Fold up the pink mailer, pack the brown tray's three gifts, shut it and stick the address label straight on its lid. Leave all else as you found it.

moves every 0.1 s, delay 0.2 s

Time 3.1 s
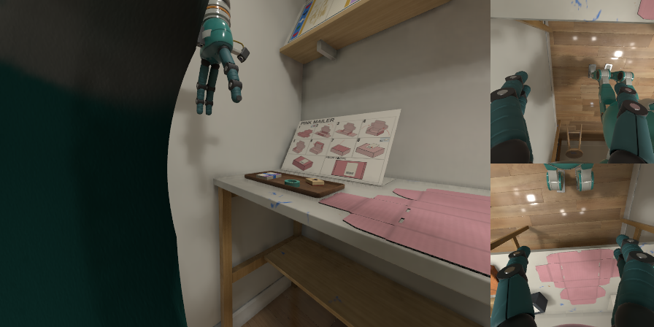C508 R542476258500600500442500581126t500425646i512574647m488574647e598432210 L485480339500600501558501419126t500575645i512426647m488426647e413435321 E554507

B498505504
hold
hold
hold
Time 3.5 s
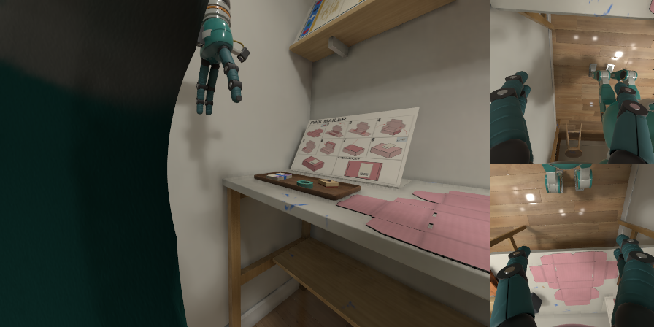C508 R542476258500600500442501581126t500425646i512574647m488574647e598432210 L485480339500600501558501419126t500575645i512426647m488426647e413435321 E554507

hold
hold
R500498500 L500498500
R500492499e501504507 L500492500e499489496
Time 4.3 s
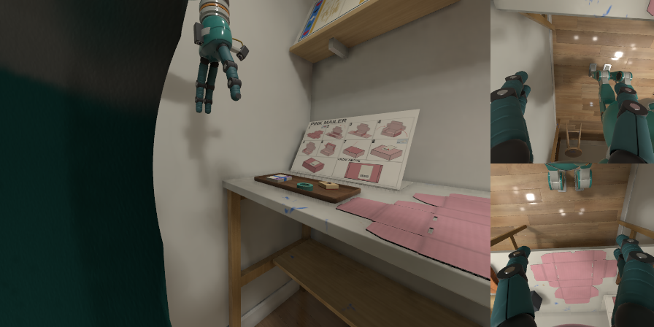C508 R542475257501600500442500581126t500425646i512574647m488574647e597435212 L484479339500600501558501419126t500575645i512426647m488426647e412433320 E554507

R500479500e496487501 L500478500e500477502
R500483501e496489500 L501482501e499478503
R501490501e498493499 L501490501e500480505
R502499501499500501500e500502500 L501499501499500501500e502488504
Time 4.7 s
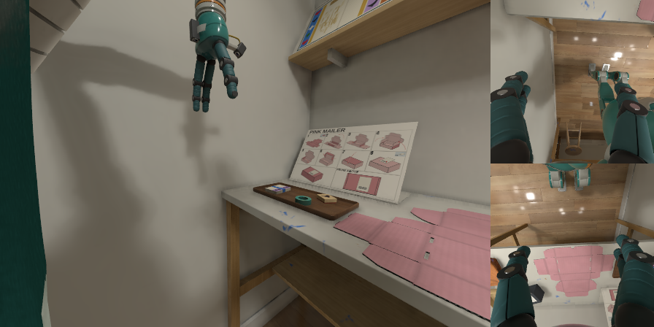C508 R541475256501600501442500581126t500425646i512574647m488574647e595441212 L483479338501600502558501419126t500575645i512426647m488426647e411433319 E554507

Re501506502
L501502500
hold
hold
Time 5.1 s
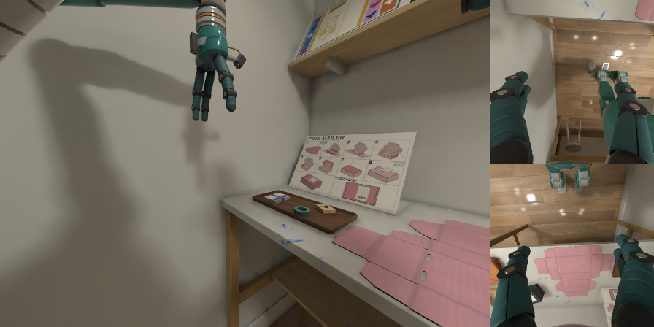C508 R540480256500600499442500581126t500425646i512574647m488574647e594448212 L483484337499600500558501419126t500575645i512426647m488426647e410435320 E554507

E457500
hold
hold
hold
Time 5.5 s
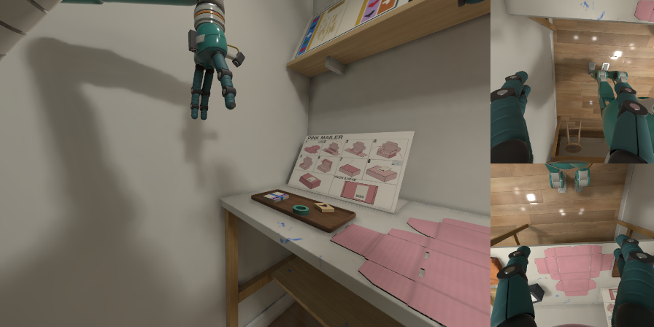C508 R539479258500600500439500579126t500425646i512574647m488574647e594447215 L479484337500600501561501421126t500575645i512426647m488426647e407434317 E553507

hold
hold
E496503
E476515
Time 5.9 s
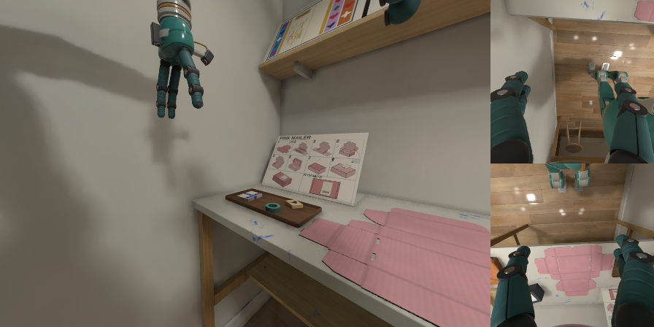C508 R535479262500600500430500572126t500425646i512574647m488574647e595447227 L466484334500600501570501428126t500575645i512426647m488426647e397434305 E546507

E445534
E413554
E395565
E397564
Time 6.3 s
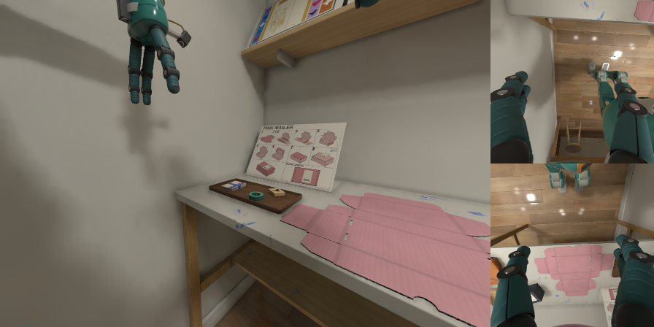C513 R530477266500600500421500562126t500425646i512574647m488574647e594445239 L452481328500600501579501438126t500575645i512426647m488426647e388432291 E538512

E419550
hold
hold
hold
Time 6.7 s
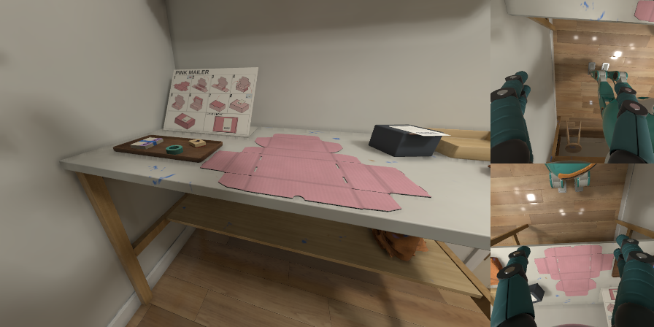C528 R511471275500600500403500525126t500425646i512574647m488574647e581439275 L415475301499600501597501475126t500575645i512426647m488426647e371426241 E515526

hold
hold
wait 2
R512512516503500500500t500506500i500494500m500494500e519496492 L511509516501492498500t500493500i500507500m500507500
R524523531505500501500t500512500i500488500m500488500e534493484 L523518531503484496500t500488500i500512500m500512500
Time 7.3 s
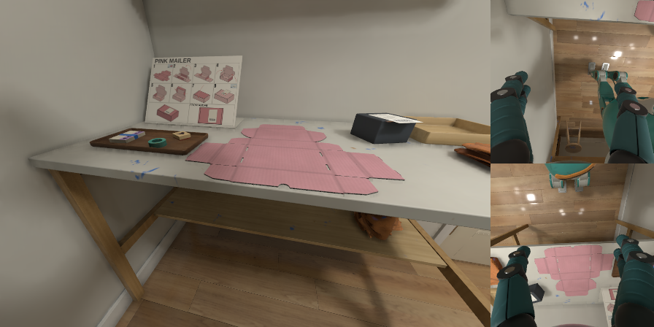C529 R509470276500600500402500521126t500425646i512574647m488574647e578438279 L412474297499600501598501479126t500575645i512426647m488426647e370425235 E512528

R529528538506501502500t500511500i500489500m500489500e538496481 L529523538503482495500t500489500i500511500m500511500
R529528538507500502500t500509499i500490499m500490499 L529522538503481495500t500491500i500511500m500511500
R528527537507500501500t500507500i500489500m500489500e528516490 L527522537503481495500t500493500i500511500m500511500
R528528537506500501500t500506500i500489500m500489500e525519491 L527523537504481495500t500494500i500510500m500510500
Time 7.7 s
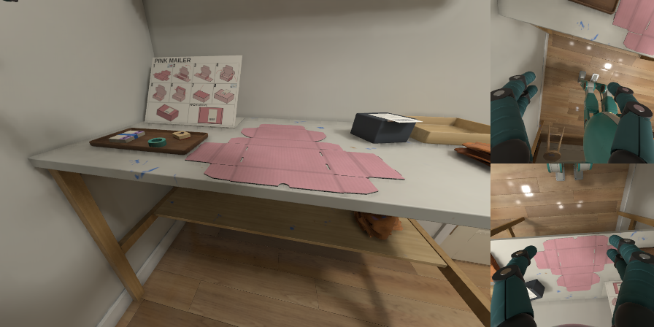C529 R519479288499600507402497521108t500437646i512562647m488562647e589436274 L422482310505600505600495500108t500563646i512438647m488438647e368434250 E512528

R528527537507501502500t500506500i500488500m500488500e523518490 L528522537504482496500t500494500i500504500m500504500
R529528537507501502500t500507500i500489500m500489500 L529522537504482496500t500497500i500499500m500499500
R528527537507500501500t500507500i500496500m500496500 L529522537504481495500t500496501i500507500m500507500
R528528537507500501500t500508500i500495500m500495500e516525493 L528523536504481495500t500501500i500502500m500502500
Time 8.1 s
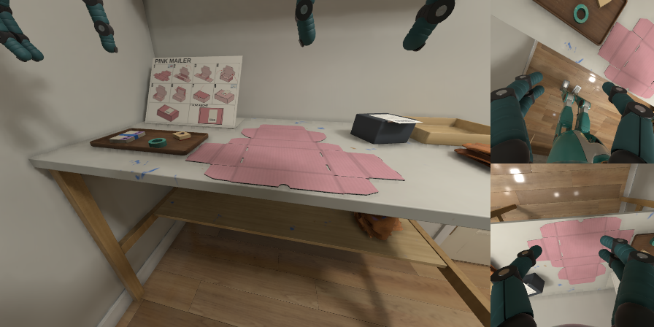C529 R531492305497599517403493521086t500445646i512548647m488548647e601445270 L434492326510599512595487528090t500555646i512448647m488448647e372455272 E512528

R528528537507501501500t500509500 L528522536504481495500t500496500i500503500m500503500
R528528537507501501500t500500499 L528522537504481495500t500482499i500511500m500511500
R528527537507500501500t500511499i500488499m500488499 L528521537504482495500t500497500i500501500m500501500
R528527537507500502500t500503500i500499500m500499500 L528522536504482495500t500504499i500496499m500496499
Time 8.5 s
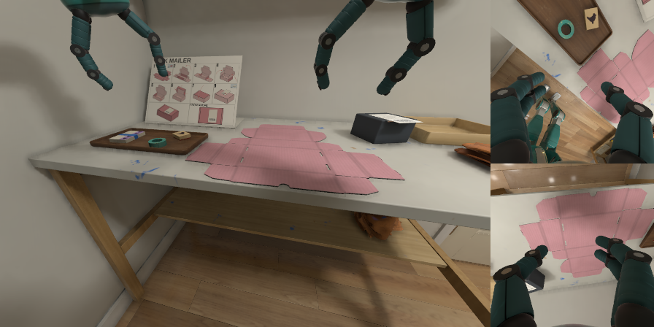C529 R543504321496597526403490521071t500454646i512542647m488542647e608454266 L446501342513597520582478553084t500552646i512451647m488451647e381466286 E512528

R528527537507501502500i500499500m500499500 L528522537505481495500t500508499
R528528537507501501500t500499500i500505500m500505500 L528523537505481495500
R527528537507500501500 L528522537504481495500i500498500m500498500
R527528537507500502500e500515500 L528522537504481495500
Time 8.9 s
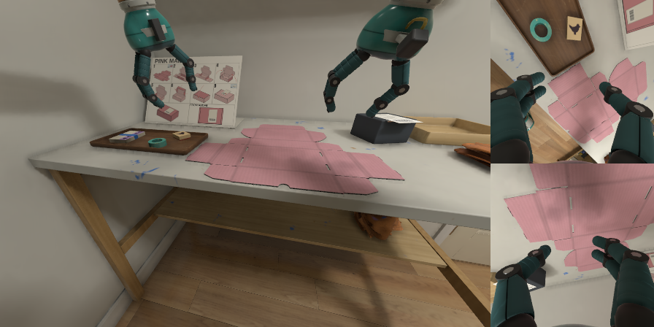C529 R554515335494594533403486521063t500458646i512538647m488538647e612463264 L457510356514595527565470570083t500551646i512451646m488451646e393475295 E512528

R528527538507501502500 L528522537504481495500
R526525535507501501500 L528522537504482495500
R515516522 L528522537505482495500
L526520534505482495500
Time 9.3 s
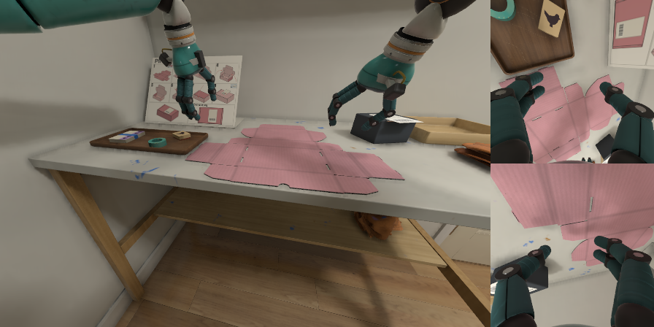C529 R568528353492590543404482520066t500458645i512541646m488541646e611470264 L471520375512592537538462584085t500552645i512449646m488449646e409481303 E512528

R499499501 L515512521503489497500
R499499499501500500500
hold
L499501500
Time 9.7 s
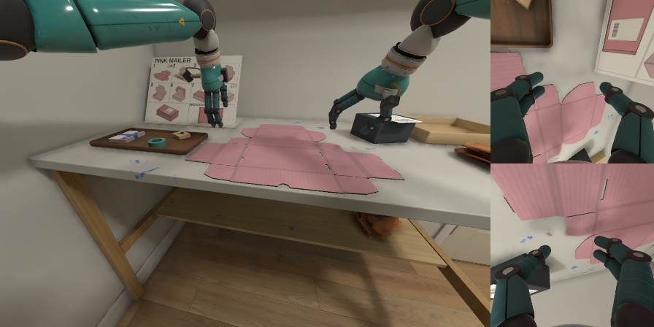C529 R571531357492589545404482519066t500458645i512541646m488541646e610473265 L480527386509590542518457588086t500552645i512449646m488449646e424484307 E512528

R500503500 L499503500
R499517500500500501500 L498517500500499500500
R498530499 L496530500
R498529499 L497531499500500499500
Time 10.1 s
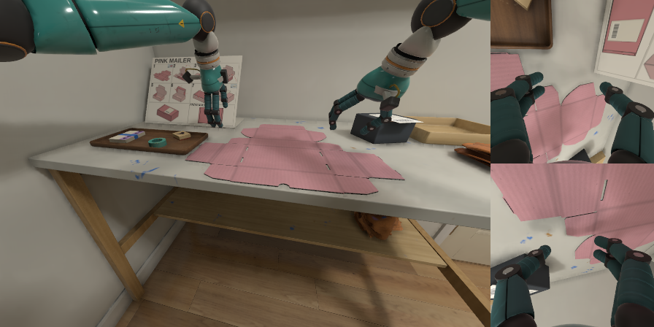C529 R571532357492588546404481519066t500458645i512541646m488541646e610473265 L480528386509590543518456588086t500552645i512449646m488449646e424485307 E512528

R499520498 L498521499
R499511493 L499511493
R498505486 L498505486
R496504478 L496504479
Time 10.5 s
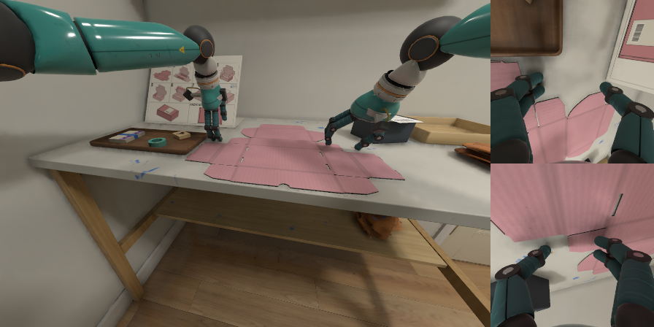C529 R570543356491588546404481519065t500458645i512541646m488541646e610479264 L479539385509590543518456588085t500552645i512450646m488450646e423490305 E512528

R494504471 L494504474i500496500m500497500
R493504464t500498500e517495483 L493504468m500495500
R492504459499501501500t500498501 L493504464i500494500m500494500
R492504458t500497501 L492504463i500493500m500493500
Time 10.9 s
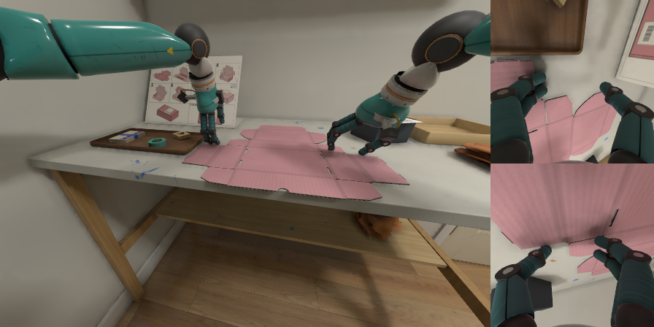C529 R568543347492588547404481518065t500459645i512541646m488541646e614479260 L477539376510590543518455588081t500552645i512453646m488453646e416492303 E512528

R493504460498501501500 L492504464499501501500i500492500m500492500
R494504468 L494504471i500491500m500491500
R495505477 L495504479i500491500m500491500
R497505487t500497500 L497505488i500491500m500491500
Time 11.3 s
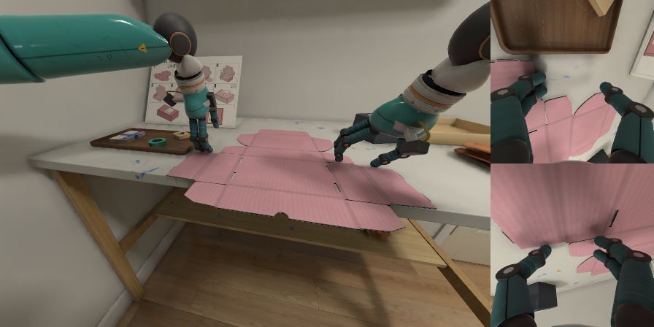C529 R565543331492588547404481519065t500459645i512541646m488541646e621477252 L474539362510590543518455588082t500552645i512453647m488453647e406494298 E512528

R499505493 Li500490500m500490500
hold
Li500490499m500490499
R500503498t500496501 L499504499499500500500i500489499m500489499
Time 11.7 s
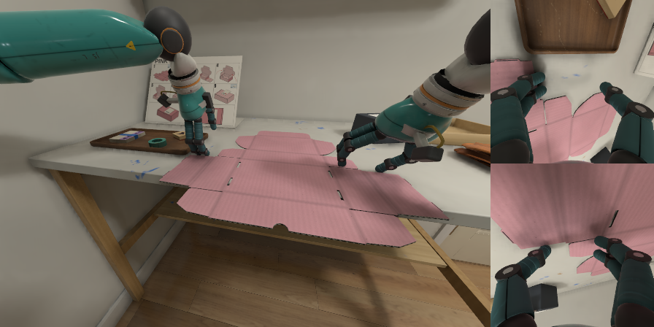C529 R564543326492588547404482519065t500459645i512541646m488541646e623476250 L474539358510590543518456588083t500552645i512451647m488452647e403494297 E512528

R500493501 L501496505493498499500
R500483503 L503487511487497497500
R493476501500501500500t500499500 L505483512487495492500i500497499m500497499
R484480493t500502499 L504489506487493489500i500505500m500505500
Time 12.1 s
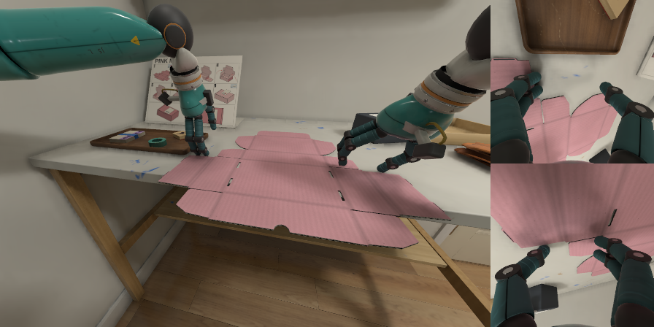C529 R564541326492589546404481520068t500456646i512541646m488541646e623476250 L474538359510593536516462591091t500552645i512443647m488443647e404493298 E512528

R475489485499500498500 L503494503488492488500i500507500m500507500
R470497480 L503495503488492488500
R469501478499499498500t500501500 L503497502488491488500
R469502477499499497500e486503516 L502498501489491488500
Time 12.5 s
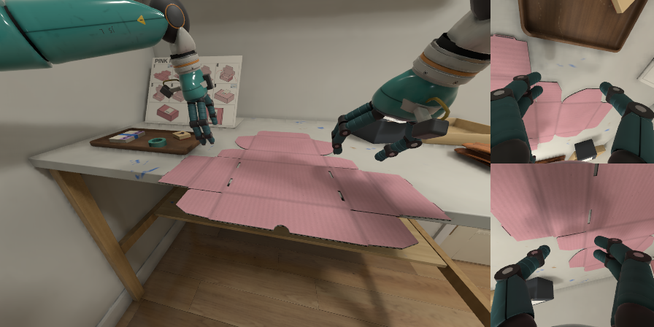C529 R556534322494589545404483520067t500457645i512541646m488541646e621473253 L476533362522595520502479598088t500552645i512447646m488447646e409491300 E512528

R469502476e483502518 L502498501489491488500
R469501477499500498500e482506518 L502498501489492488500
R469502477499499497500e479509520 L502499500489492488500
R469501477499499497500 L502498501489491488500
